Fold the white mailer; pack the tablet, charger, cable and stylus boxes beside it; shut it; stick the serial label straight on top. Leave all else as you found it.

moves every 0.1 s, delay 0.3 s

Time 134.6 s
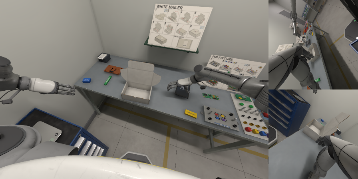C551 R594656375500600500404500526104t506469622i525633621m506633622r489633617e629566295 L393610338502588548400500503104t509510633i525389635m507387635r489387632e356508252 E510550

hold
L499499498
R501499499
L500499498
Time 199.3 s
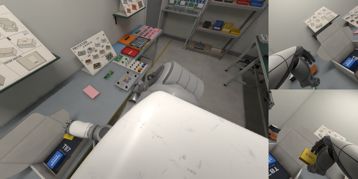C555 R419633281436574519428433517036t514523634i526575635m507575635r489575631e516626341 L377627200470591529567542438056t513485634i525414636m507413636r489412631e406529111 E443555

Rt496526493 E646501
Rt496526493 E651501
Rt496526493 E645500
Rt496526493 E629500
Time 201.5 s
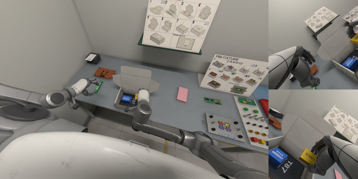C555 R512647339505594533515467593036t514523634i525575635m507575635r489575631e585632260 L434627342519591537459542419056t513485634i525414636m507413636r489412631e358529289 E516555

Rt495526493
R501499499501500500500t495525493
Rt495525493
Rt495525493
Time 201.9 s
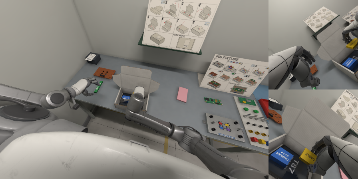C555 R508651344504598520522480595036t514523634i525575635m507575635r489575631e573632265 L435627342519591537459542419056t513485634i525414636m507413636r489412631e358529289 E516555

Rt495526493
Rt495525493
R502508503t495525493
R504521509t495525493
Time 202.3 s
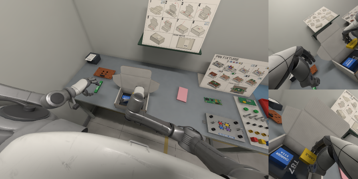C555 R507652344504598520522479595036t514523634i525575635m507575635r489575631e573631265 L434627342519591537459542419056t513485634i525414636m507413636r489412631e357529289 E516555

R504529508500501500500t495525493
R502531503t495525493e501502496
R501532500t495525493e501502495
R501531499t495525493r501496499e500503494
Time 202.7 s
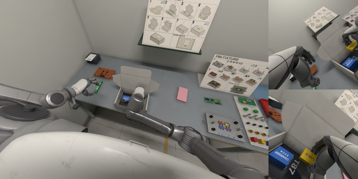C555 R508660347505598520523479595036t514523634i525575635m507575635r489575631e573632264 L434627342519591537459542419056t513485634i525414636m507413636r489412631e357529289 E516555

R500525498t495525493e499502495
R501517498t495525493
R501508499t495525493r500496499
Rt495525493i498486496
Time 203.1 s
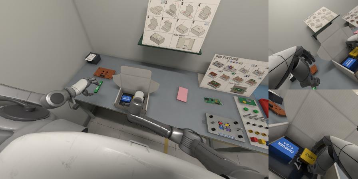C555 R508672347505598520523479595036t514523634i525575635m507575635r489575631e573633263 L434627342519591537459542419056t513485634i525414636m507413636r489412631e357529289 E516555

Rt495525493
Rt495525493
Rt495525493i499486496
Rt495525493
Rt495522495i499488497m500494499r500497499
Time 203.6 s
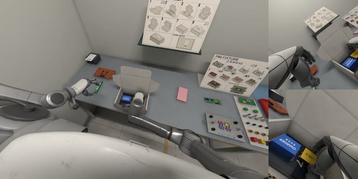C555 R508675348505598520523480595036t514523634i525575635m507575635r489575631e573633262 L434627342519591537459542419056t513485634i525414636m507413636r489412631e357529289 E516555

Rt498509498i499495499m500498499r500499500
Rt500499500i499500500m500500499r500501500
Ri500501500m500501500
Rt500499500
R500501498t500499500i500500499m500501500r500501500
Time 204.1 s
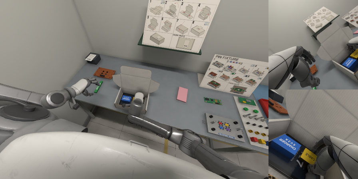C555 R508675348504598520523480595037t514522634i525575635m507575636r489575631e573633262 L434627342519591537459542419056t513485634i525414636m507413636r489412631e357529289 E516555

Rt500497500i500501500m500502500r500502500
Rt499493500i500506500m500507499r500507500
Ri500506500r500507500
Rt499492501m499503500r499504500
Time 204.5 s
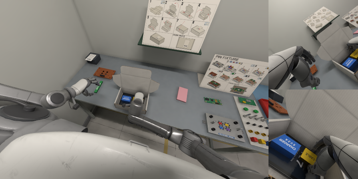C555 R508675348505598520523479595040t514522633i525577635m507577636r489577632e573633262 L434627342519591537459542419056t513485634i525414636m507413636r489412631e357529289 E516555

Ri500501500
R501496498t499493501
R501490498t499492501
R501474499t500498501
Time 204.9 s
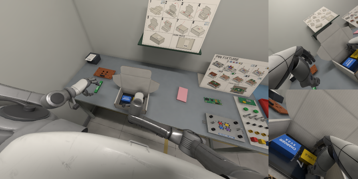C555 R508675348505598520523479595048t514520633i525584635m507584635r489584632e573633262 L434627342519591537459542419056t513485634i525414636m507413636r489412631e357529289 E516555

R501458499t501504500e501495511
R499450494e500494512
R498451489e496496510
R499467491t500502500
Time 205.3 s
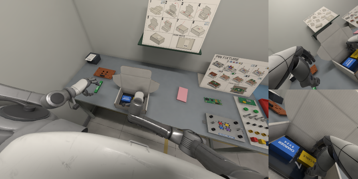C555 R508670347504598520523479595054t512513634i525584635m506583635r488584632e573633262 L434627342519591537459542419056t513485634i525414636m507413636r489412631e357529289 E516555

R500487496
hold
hold
hold
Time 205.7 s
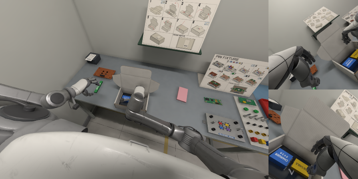C555 R508651344504598520523479595050t513518634i525584635m506583635r488584632e573631266 L434627342519591537459542419056t513485634i525414636m507413636r489412631e357529289 E516555

hold
L497505510498488497500t500502500i500498500m500498500r500498500
L492512521496476494500
L490516525495473493500
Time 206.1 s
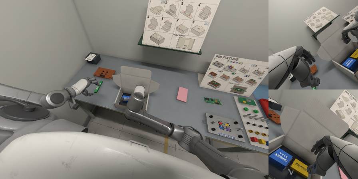C555 R508650344505598520523479595049t513518634i525584635m506583635r488584632e572631266 L435627342519591537459542419056t513485634i525414636m507413636r489412631e357529289 E516555

L490517526494472494500
L490516525495471494500
L490515524495471494500
L490514524495472494500e511523522
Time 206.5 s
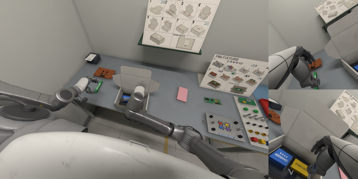C555 R508650344505598520523479595049t513519634i525584635m506583635r488584632e572631266 L431633351516592536492538408059t512487634i525412636m507412636r489411631e358537294 E516555

L491514526495472494500e513520524
L491515526495471494500
L490515526495471495500
L490514525495472495500
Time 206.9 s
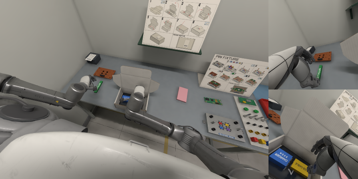C555 R508650344505598520523479595049t513519634i525584635m506583635r488584632e572631266 L426640363511594533534528410059t512487634i525412636m507412636r489411631e362547302 E516555

L490514525495472494500
L490514526495472494500e518513522
L490514526494471494500
L491514527494471494500
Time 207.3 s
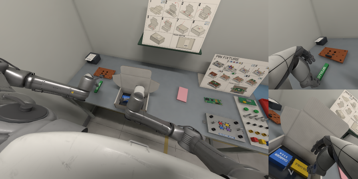C555 R508650344505598520523479595049t513519634i525584635m506583635r488584632e572631266 L421647374507596529571516431059t512487634i525412636m507411636r489411631e368556311 E516555

L491513524495474494500
L495507514497484497500
hold
hold
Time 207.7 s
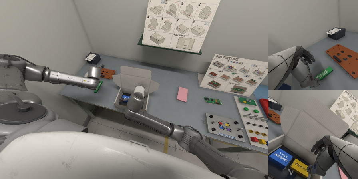C555 R508650344505598520523479595049t513519634i525584635m506583635r488584632e572631266 L417655386506597523594502466059t512487634i525412636m507411636r489411631e375562320 E516555

hold
hold
hold
hold
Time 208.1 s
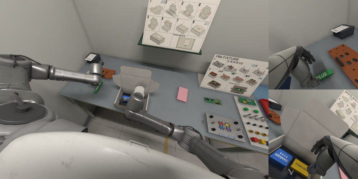C555 R508650344505598520523479595049t513519634i525584635m506583635r488584632e572631266 L416656388505598521597500475059t512487634i525412636m507411636r489411631e378564322 E516555

hold
L501498498
hold
L501498499
hold
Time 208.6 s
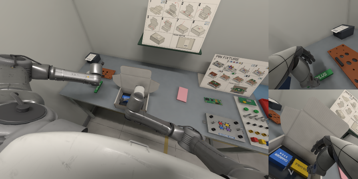C555 R508650344505598520523479595049t513519634i525584635m506583635r488584632e572631266 L416656388505598521597500475059t512487634i525412636m507411636r489411631e378564322 E516555

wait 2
L500519498t501496500i500504500m500504500r500504500
L500540498t501495500i500505500m500505500r500505500e512525504
L500548499t501495500i500505500m500505500r500505500
L500544500501499500500t501496500i500505500m500505500r500505500e512537496
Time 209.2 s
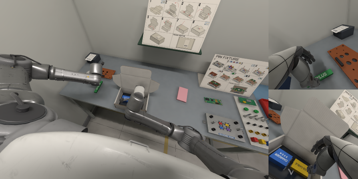C555 R508650344505598520523479595049t513519634i525584635m506583635r488584632e572631266 L416656389505597522597500475059t512487634i525412636m507412636r489411631e379566322 E516555

L500532498t501496500i500505500m500505500r500505500e508533492
L500516497t501496500i500506500m500505500r500505500e504521493
L501506497t501496500i500506500m500505500r500504500
Lt501496500i500506500m500505500r500504500
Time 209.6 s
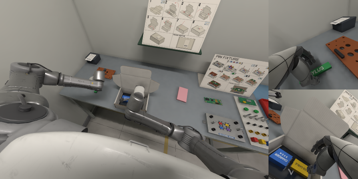C555 R508650344505598520523479595049t513519634i525584635m506583635r488584632e572631265 L415675388505598521597500476048t513482634i525418636m507418636r489417631e383577322 E516555

Lt501496500i500506500r500504500
Lt501496500i500506500m499505500r500504500
R500499499 Lt501496500i500506500m499505500r500504500
Lt501496500i500506500r500504500
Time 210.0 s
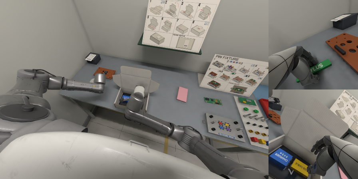C555 R508650344505598520523479595049t513519634i525584635m506583635r488584632e572631266 L415678389504597522597501476036t514476634i525427636m507421635r489423631e384582321 E516555

Lt501496500i500506500m500505500r500504500
Lt501496500r500504500
Lt500501500i500501499r500504500
Lm499506500r500504500
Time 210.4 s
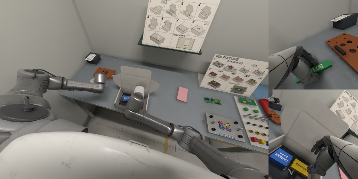C555 R507650344505598520523479595049t513519634i525584635m506583635r488584632e572631266 L415678389504597522597501476028t515472634i525433636m507422635r489429631e384582321 E516555

Lr500504500
Lr500504500
Lr500502500
Lm500507499r500499500
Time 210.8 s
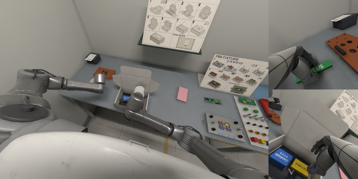C555 R507650344505598520523479595049t513519634i525584635m506583635r488584632e572631266 L415678389504597522597501476028t515472634i525434636m507422636r489433631e384582321 E516555

hold
L503502498
L503497498
L502489498m499506500e496499496
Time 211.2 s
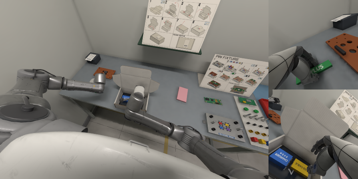C555 R507650344505598520523479595049t513519634i525584635m506583635r488584632e572631266 L415678389504597522597502476029t515473634i525434635m507423636r489434631e384582321 E516555

L500475499m500505500
L500463498m500505500
L501454498m500505500
L501453500m500505500e490472502
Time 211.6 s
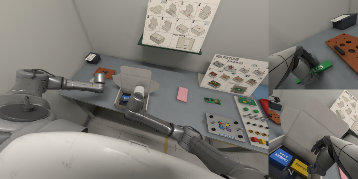C555 R507650344505598520523479595049t513519634i525584635m506583635r488584632e572631265 L415677388505597522597501476025t515473634i525434635m507429635r489434631e383582320 E516555

L501470500m500505500
L501489499t501493499i499503499m500501499
L500498499t502482496i499508498m500503498r500502499
Lt503474492i498512496m499505497r500503499
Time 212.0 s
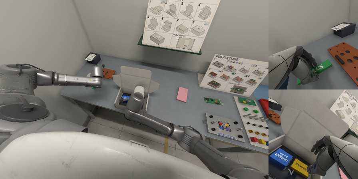C555 R507650344505598520523479595049t513519634i525584635m506583635r488584632e572631266 L415659388505597522597500476023t515473634i525434635m507435636r489434631e378572319 E516555

Lt502474492i498513495m499508496
Lt502474492i498515495m499510496
R504499496 L503498495500501500500t502475492i498515494
R521499484500502500500 L512496479499507499500t502475492
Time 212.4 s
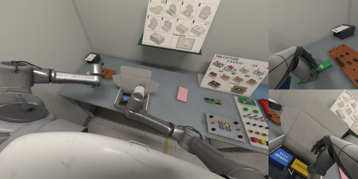C555 R507650344505598520523479595049t513519634i525584635m506583635r488584632e572631266 L415657388505597522597500476019t515470634i525435635m507435636r489434631e377570319 E516555

R539498470501504500500e529507474 L522493460498513499500t502475492
R547498463501505500500e536506468 L527491451498516499500t502474492i498514495m500509496
R549498462500506499500e535503466 L529492450497517498500t502474492
R548499464500506499500e534501464 L533495455497517498500t502474491
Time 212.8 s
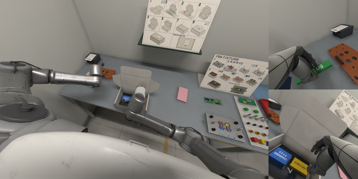C556 R511650341505598520524479595049t513519634i525584635m506583635r488584632e575632262 L418656384507598521596499471018t515470634i525436635m506436636r489435631e376569317 E516555

R547500465500506499500e535498462 L536497459497518498500t502475491
R547500465500506499500e536495461 L542497465497518498500t502475491
R548499464500506499500e536492458 L547497470496518498500t501475492
R549498463500505499500e536488456 L551498475496518498500t501475492
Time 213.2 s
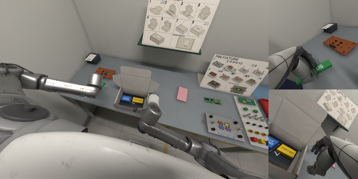C555 R532650326507598521532478592049t513519634i525584635m506583635r488584632e591634247 L430653364513598515586497449018t515470634i525436635m506436636r489435631e371568314 E516555

R549499463500505499500e536483454 L553498479497518498500t501475492
R548499464500506500500e536478453 L554499482497518498500t501475492
R547499464500506499500e535473453 L554499484497518498500t501475492
R547498464501506499500e534466452 L554499485497518498500t501475492
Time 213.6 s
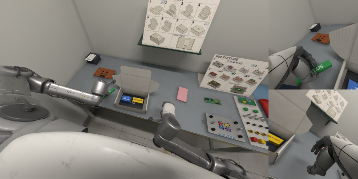C555 R555649309509597521539477589049t513519634i525584635m506583635r488584632e611628223 L453652349519598505566491425018t515470634i525436635m506436636r489435631e379577319 E516555

R547499464501506499500e533460452 L553499485497518498500t501475492
R547499464500505499500e532453453 L553500484497520497500t501475492
R546498464500505499500e529448456 L552499485497522497500t501475492
R546498464501506499500e527441460 L545499488496524497500t501475492
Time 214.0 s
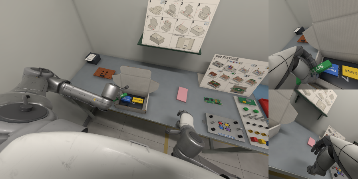C555 R573649295511597521546477586049t513519634i525584635m506583635r488584632e623618206 L474652343521598496546487412018t515470634i525436635m506436636r489435631e389583325 E516555

R546499464501506500500e524435466 L534499491496527497500t501475492
R546499464500506500500e520432472 L518499496495529497500t500475492
R545498464500505499500e516431480 L504499500495527496500t500475492
R545497464501505498500e514430488 L498498501497516497500t500475492
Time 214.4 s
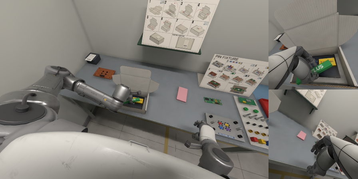C555 R596648277513597521554476581049t513519634i525584635m506583635r488584632e638586183 L498652336520596482509480402018t515470634i525436635m506436636r489435631e404586335 E516555

R545498465501506499500e511434497 L497499500499505498500t500475492
R547499465500506499500e509438506 Lt500475492
R543499467500505499500 Lt500475492
R525498480 Lt500475492
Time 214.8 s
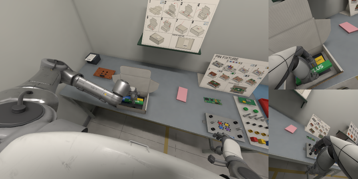C555 R617648261515597520560475576049t513519634i525584635m506583635r488584632e645555177 L501652335516595472478476406018t515470634i525436635m506436636r489435631e401579336 E516555

R507498493 Lt500475492
Lt500475492
R498499499500501500500 Lt500475492
Lt500475492
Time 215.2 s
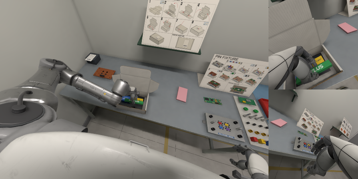C555 R632647251516597520564474573049t513519634i525584635m506583635r488584632e646540181 L501652335516594472477476406018t515470634i525436635m506436636r489435631e400579336 E516555

Lt500475492
Lt499475492
Lt499475492
L498500500t499475492
